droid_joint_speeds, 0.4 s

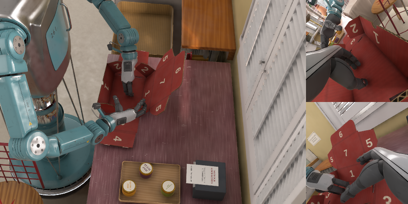R joints 25 45 -71 91 39 17 83, 398 -76 866, 0 97 -26, 100 -1 -4, 96, tips 15 -10 123, 21 102 125, 4 105 125. L joints 29 27 -58 93 53 -49 -46, 385 44 789, 18 -1 -98, -7 100 -2, 41, tips 15 -18 125, 21 -74 126, 4 -75 126. Torso joints 380. Base. Camera 513 -1057 2224, -1 59 -81, 99 11 6

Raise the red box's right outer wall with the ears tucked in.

[-0.26, 0.04, 0.12, 0.14, 0.02, -0.01, -0.16, 0.00, 0.000, 0.000, 0.000, 0.000, 0.000, 0.000, 0.000, 0.000, 0.000, 0.00, 0.00, 0.00, 0.00, 0.00, 0.00, 0.00, 0.61, -0.002, -0.002, 0.000, -0.001, -0.003, -0.001, 0.000, 0.000, 0.000, 0.000, 0.000, 0.000, 0.000]
